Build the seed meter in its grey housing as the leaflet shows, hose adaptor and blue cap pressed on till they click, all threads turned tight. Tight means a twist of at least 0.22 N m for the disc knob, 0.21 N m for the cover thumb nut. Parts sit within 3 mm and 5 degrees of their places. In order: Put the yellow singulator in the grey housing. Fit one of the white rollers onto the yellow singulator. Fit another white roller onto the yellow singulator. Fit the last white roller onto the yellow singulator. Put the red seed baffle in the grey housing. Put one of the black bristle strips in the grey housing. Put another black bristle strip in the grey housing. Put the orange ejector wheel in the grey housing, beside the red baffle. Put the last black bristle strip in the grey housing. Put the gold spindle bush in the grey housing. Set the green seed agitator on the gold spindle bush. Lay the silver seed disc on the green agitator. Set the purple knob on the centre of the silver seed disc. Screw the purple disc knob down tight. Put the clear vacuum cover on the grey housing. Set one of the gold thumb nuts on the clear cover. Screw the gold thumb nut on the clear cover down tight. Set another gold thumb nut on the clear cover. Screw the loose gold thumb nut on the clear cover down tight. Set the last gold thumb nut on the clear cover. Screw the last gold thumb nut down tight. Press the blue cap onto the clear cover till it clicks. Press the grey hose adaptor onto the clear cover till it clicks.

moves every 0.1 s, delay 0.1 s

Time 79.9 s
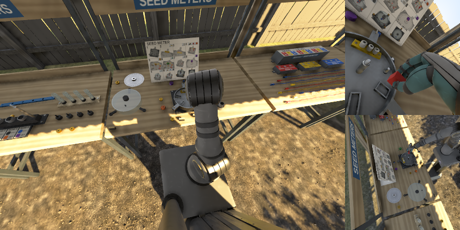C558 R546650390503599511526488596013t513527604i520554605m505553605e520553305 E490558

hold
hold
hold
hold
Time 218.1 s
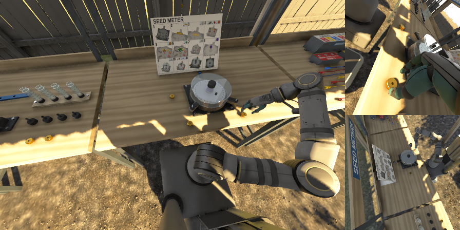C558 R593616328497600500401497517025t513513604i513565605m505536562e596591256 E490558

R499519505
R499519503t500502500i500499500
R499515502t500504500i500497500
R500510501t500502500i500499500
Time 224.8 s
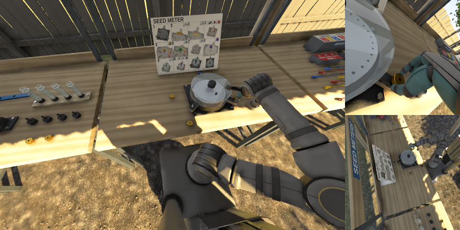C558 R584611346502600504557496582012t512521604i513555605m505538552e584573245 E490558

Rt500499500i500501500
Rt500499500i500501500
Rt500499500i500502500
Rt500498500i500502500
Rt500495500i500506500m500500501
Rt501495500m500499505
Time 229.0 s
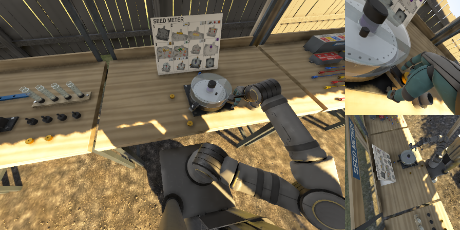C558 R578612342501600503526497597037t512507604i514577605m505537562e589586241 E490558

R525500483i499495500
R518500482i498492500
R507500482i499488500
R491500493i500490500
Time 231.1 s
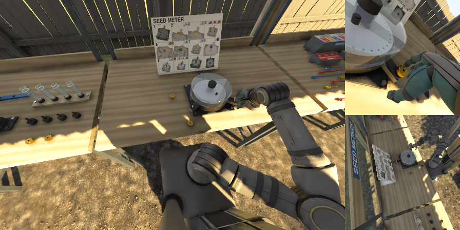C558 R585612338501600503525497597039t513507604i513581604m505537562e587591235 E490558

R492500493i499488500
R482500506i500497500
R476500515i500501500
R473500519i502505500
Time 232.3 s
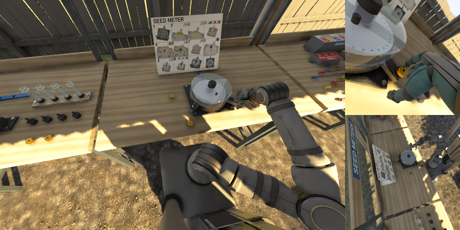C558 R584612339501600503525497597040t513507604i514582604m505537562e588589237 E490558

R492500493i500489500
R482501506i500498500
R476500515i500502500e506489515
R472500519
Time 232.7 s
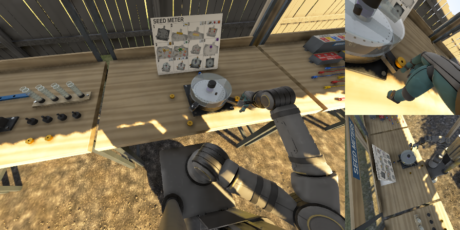C558 R584612335501600503526497596032t513507604i511567605m505537562e586590234 E490558

R477501523i501513501
R492502521i501518501
R508501509i501513500
R518500495i500502500
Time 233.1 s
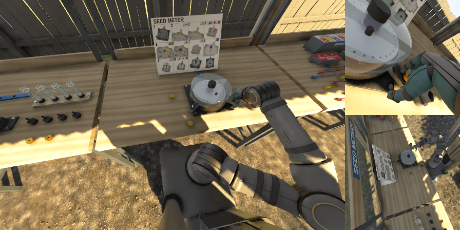C558 R577612342501600503526497597035t512507604i513573605m505537562e589586241 E490558

R524500487i499497500
R525500483i499496500
R519500482i498491500
R507500482i498487501
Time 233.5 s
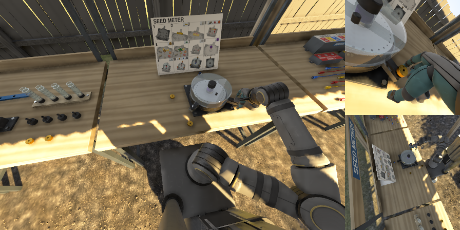C558 R585613338501600503525497597039t513507604i513580604m505537562e587591235 E490558

R492500493i500489500
R482500506i500498500
R475500515i500502500
R472500519
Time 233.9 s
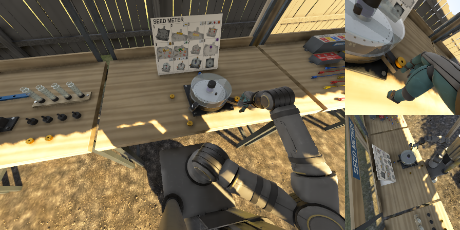C558 R584612335501600503526497597032t513507604i511567605m505537562e586591234 E490558

R477501523i501513501
R492502523t500503500i500507501
R506501517t500506500i500499500
R513500512500498500500t500506500i500495500e506503511
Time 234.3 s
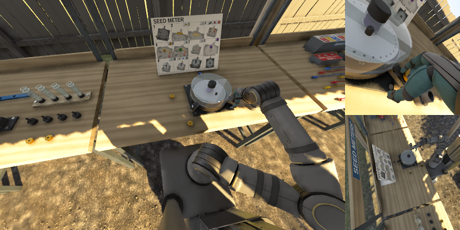C558 R577612341501600503526497597033t513508604i513569605m505537562e588585240 E490558

R516499511500487500500t500506500i500497500e510516510
R517499510500474500500t500505500i500496500e514527513
R513499507500474500500t501511499i501489498m500500498
R507500504t501517497i502482496m500500497
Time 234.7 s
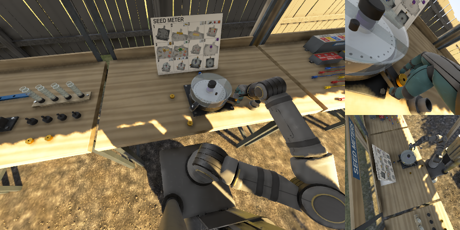C558 R582612345500600503514497599023t513515604i513563605m505537562e591589244 E490558

Rt500498500i500503500m500500501
Ri499507501m500500502
Rt499494501i499508501m500500502
Ri500504501
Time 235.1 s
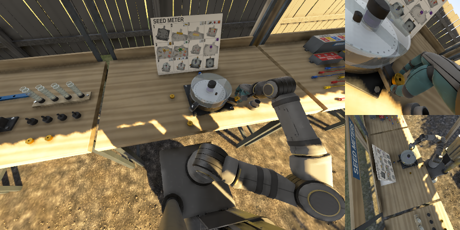C558 R583612346500600503500497600018t513518604i513560605m505537562e593593245 E490558

R500499501500496500500t500499500i500501500
R500499500500492500500t500504500i500497500
R500499500500492500500t500507500i500494500
Rt500505500
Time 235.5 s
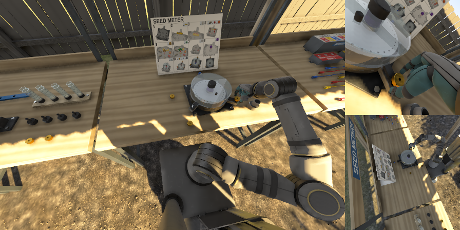C558 R584612346500600503494497600021t513516605i513563605m505537562e593594246 E490558

Rt500505500i500494500
Rt500504500i500494500
Rt500502500i500496500
Rt501516496i502483495m500500499
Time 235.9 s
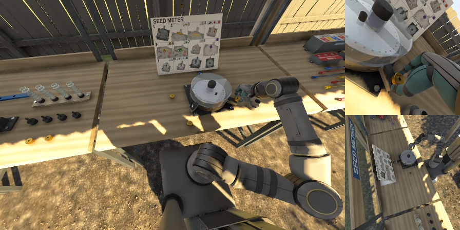C558 R583612346500600503492497600014t512521605i513558606m505537562e593594246 E490558

R500500501t504533486i506467484m500500497
R500500501499501500500t507544473i509457471
R500500501500513500500m500500497
R500500501500528500500t507544472i510457470m500500497e490476492
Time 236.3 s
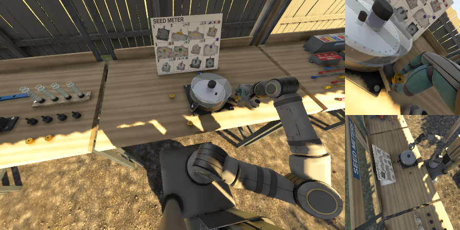C558 R583612346500600502495498600010t513524604i513555605m505537559e593593246 E490558

R499499501500547500500
R499500502500560500500t507543473m500500497e477441503
R499500502500568500500
R500500502501571500500
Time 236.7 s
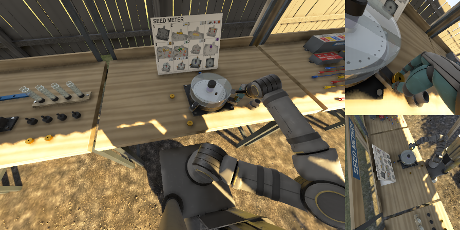C558 R583612346501600501546498589009t513525604i513556605m505537556e589581244 E490558

R500500502501572500500m500500498
R500500502501572499500
R500500502500572499500e459455566
R501500502500572500500m500501498
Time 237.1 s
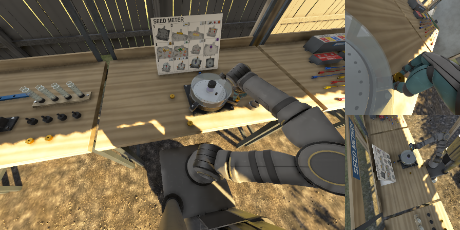C558 R583612346503600500597497524009t513525604i512556605m506537554e577559258 E490558

R501500501500573500500e471485566
R501500501500573500500e474493562
R501500500500573500500e479501558
R501500500500571500500e481506551
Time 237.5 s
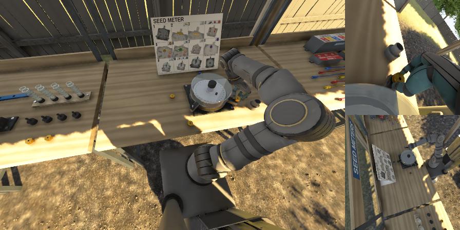C558 R584612346502600498575497434010t513525604i512556605m506538552e564551285 E490558

R501500500500564500500e487510540
R501500500500553500500e492510530
R500500500500534500500
R500500500
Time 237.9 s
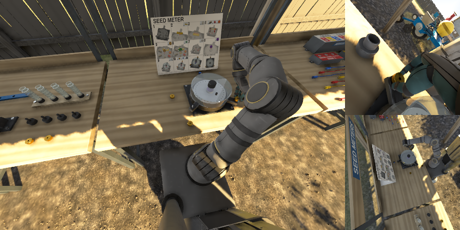C558 R584612346501600498518497402010t513525604i512556605m506538552e560553297 E490558

hold
hold
Rt504536481i508462479
Rt501515495i503484495
Rt500499500i500501500e496499501
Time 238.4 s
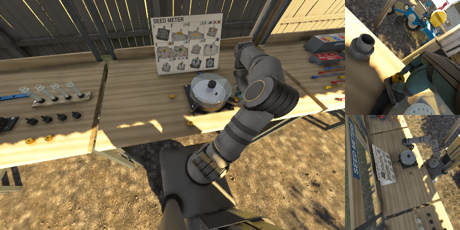C558 R583612346501600497514497401011t513524604i513556605m506538552e560554297 E490558

Rt500499500
Rt500499500i500502500
Rt500499500i500502500
Rt500495500i500505500m500500501
Rt500492500i500507500m500499505
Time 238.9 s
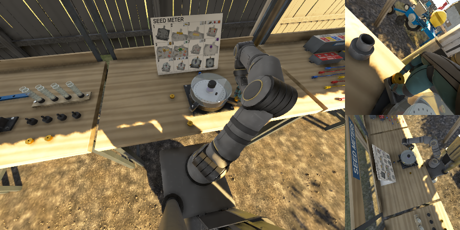C558 R583612346501600497514497401015t513521604i512559605m506538552e559554298 E490558

Rt500494500i500504500m500498506
Rt500497500i501500500m500499506
R500500500500499500500i500498500m500500505
R500500500500487500500t500501500
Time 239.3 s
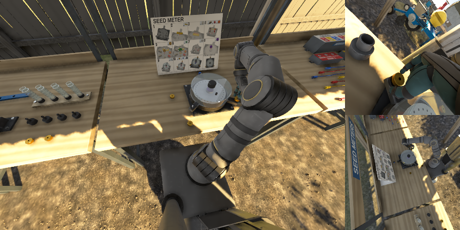C558 R583612346501600497514497401023t513515604i513564605m505536559e559554298 E490558

R500499500500472500500m500500503
R500499500500452500500
R499499501500438500500
R499499500499429500500
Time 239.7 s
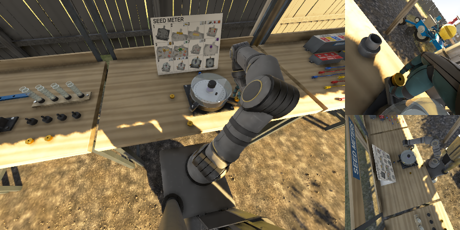C558 R584612346501600498540498409021t513516604i512563605m506536562e556550294 E490558

R499499500499426499500
R500499499499426499500
R499500500499426500500
R499500500500429500500t499499500
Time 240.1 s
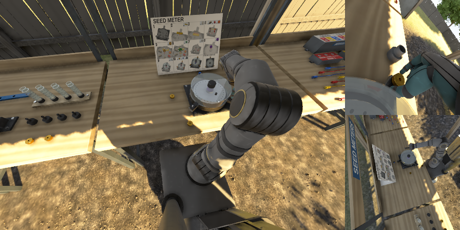C558 R583612346503600499598497481021t513516604i512563605m506536562e532541275 E490558

R500499501500432500500
R501498501501437500500
R501498501501441500500
R502499501501445500500
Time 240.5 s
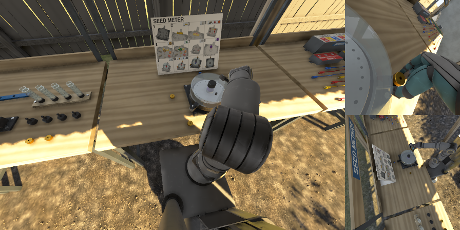C558 R583612346502600501582498557021t512516604i512563605m506536562e524542263 E490558

R502500501500446499500
R502500500500447499500
R501500500500447499500
R501500500500449500500
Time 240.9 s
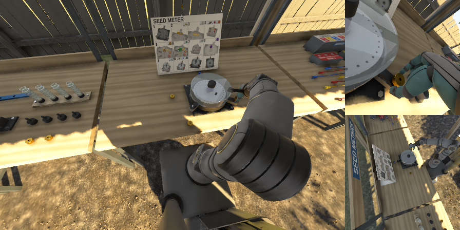C558 R583612346501600502539497592021t512516604i512563605m506536562e531542260 E490558

R501500501500454500500
R501500501500469500500
R501499501
hold
